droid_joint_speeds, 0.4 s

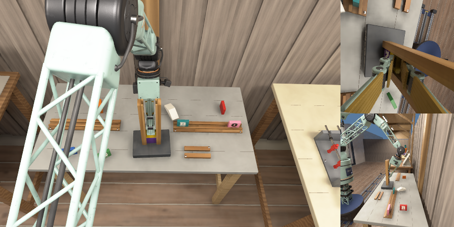R joints 10 57 85 -6 64 -98, 764 -160 136, -44 -2 -90, -90 -4 44, 17. Torso joints 155. Base. Camera 232 -202 1017, 57 -4 -82, -2 -100 4

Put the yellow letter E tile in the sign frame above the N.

[0.00, 0.00, 0.00, 0.00, 0.00, 0.00, 0.75, 0.000, 0.000, 0.000, 0.000]
